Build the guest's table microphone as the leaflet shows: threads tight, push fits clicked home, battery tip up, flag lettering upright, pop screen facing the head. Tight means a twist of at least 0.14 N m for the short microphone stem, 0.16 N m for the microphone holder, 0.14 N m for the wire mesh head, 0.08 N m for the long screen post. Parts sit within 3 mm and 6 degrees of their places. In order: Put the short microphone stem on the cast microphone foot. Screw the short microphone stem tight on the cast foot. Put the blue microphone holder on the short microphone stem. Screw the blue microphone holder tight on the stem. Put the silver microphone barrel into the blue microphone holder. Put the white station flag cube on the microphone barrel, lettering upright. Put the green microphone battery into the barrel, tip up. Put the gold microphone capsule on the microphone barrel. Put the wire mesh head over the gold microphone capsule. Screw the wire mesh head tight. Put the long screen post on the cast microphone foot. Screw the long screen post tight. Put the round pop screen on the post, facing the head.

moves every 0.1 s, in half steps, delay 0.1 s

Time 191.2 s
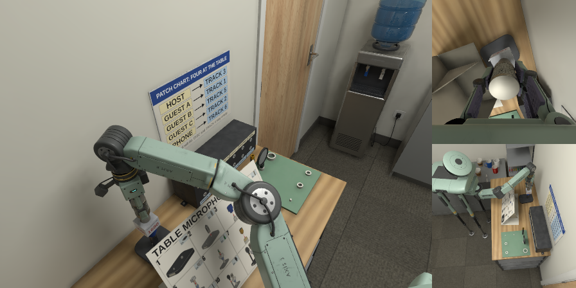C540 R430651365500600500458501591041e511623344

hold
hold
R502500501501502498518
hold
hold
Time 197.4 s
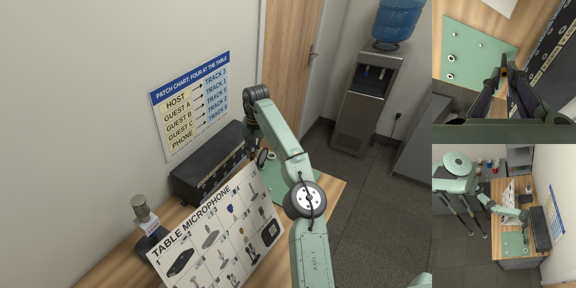C540 R520662434500600500403500526014e543637354

R454492457501478498500
R438490441499470502500
R430488432497466501500
R427490428497464501500
R426492427499464502500
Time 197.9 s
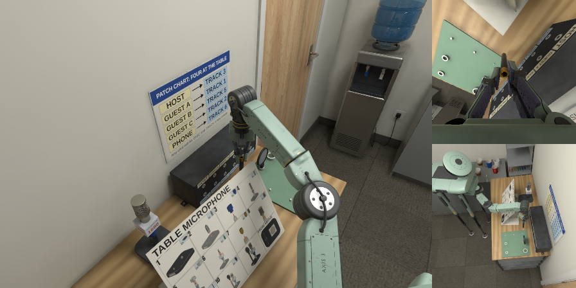C540 R507659422501600501400500504014e551634352

R428494426499464502500
R427494425497464501500
R428496426497464501500
R428496423497462501504
R430496424499464502500
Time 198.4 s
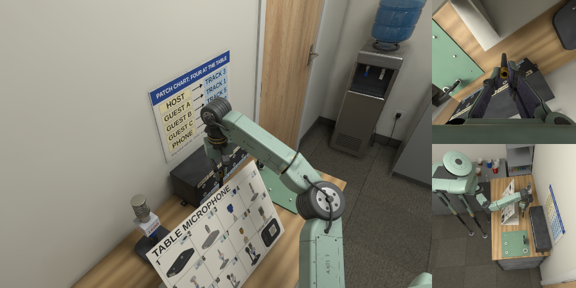C540 R487657401500600501405500470014e552634351

R431498426500466500500
R431500426498464499500
R429498422497464501500
R429498422499464502500
R432498424500464500500
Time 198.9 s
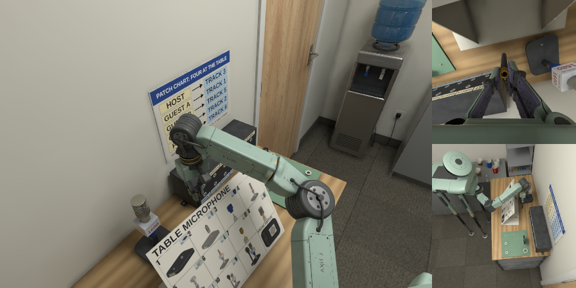C540 R468657380500600500420500440014e545633353

R432498424500464500500
R432498424499464502500e449492498
R440498431497468501500
R453498447500476500500
R466498464500484500500
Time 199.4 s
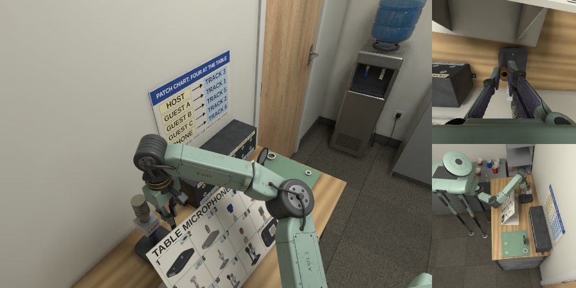C540 R450656360500600500445500417014e532632353

R485498483499492502500
hold
hold
hold
hold
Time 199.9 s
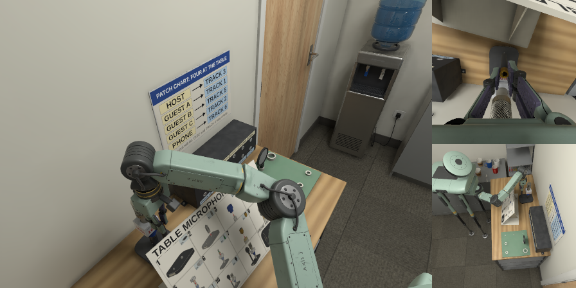C540 R446656355500600500451500413014e528632352

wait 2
R500512500
R501526498
R503530499
R502526501
R500520500
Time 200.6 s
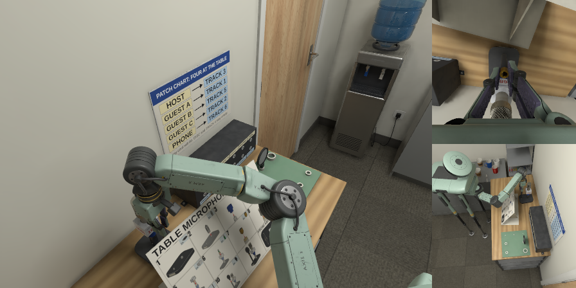C540 R446660355500600500451500413014e529634353

R500514500500508500500
R500508500500542500500
R500504500500582500500
R500504500500598500500e512466484
R500504500498604499500
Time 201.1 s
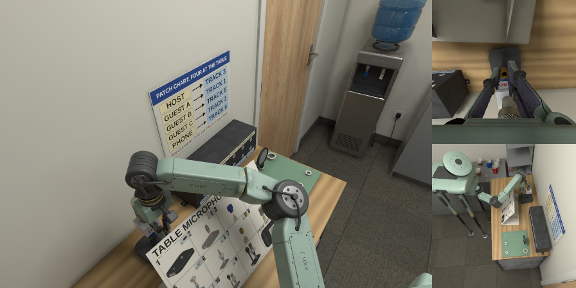C540 R446663354500600500427500432014e531633353

R500504500500604500500e506480490
R500504500500602500500e503492495
R500504500500604500500e500500500
R501504498500602500500e502500501
R501504498500602500500e502502501
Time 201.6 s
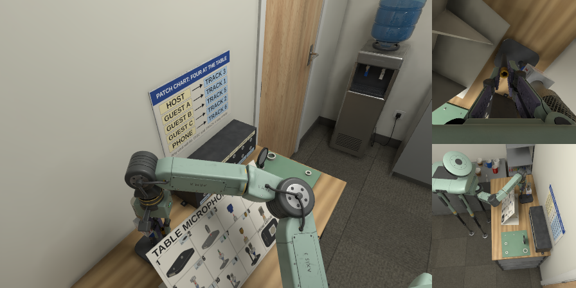C540 R446663354500600500402500522014e532628351

R500504500500604500500e500500500
R500504500500606500500e499502502
R500504500500604500500e500500500
R500504500500604500500e500502500
R500504500500602500500e500500500
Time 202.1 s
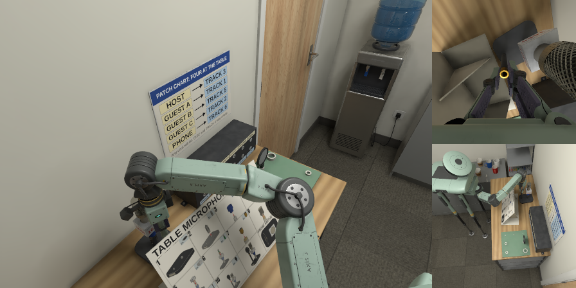C540 R446663354500600500463500593014e532628351

R500504500500604500500e502502501
R500504500500602500500e503498499
R500504500500602500500e502502501
R500504500500604500500e500502500
R500504500500604500500e497510505
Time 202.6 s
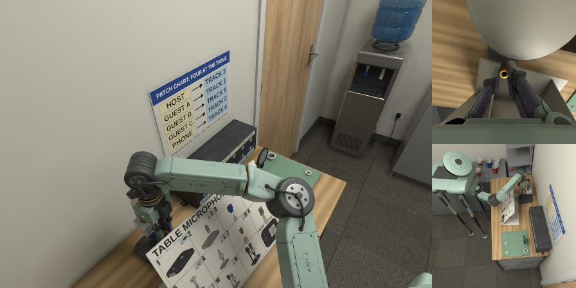C540 R446663354500600500555500584014e532628350

R500504500500604500500
R500504500500602500500e501504503
R500504500500604500500
R500504500500604500500e500500500
R500504500500604500500e502502501
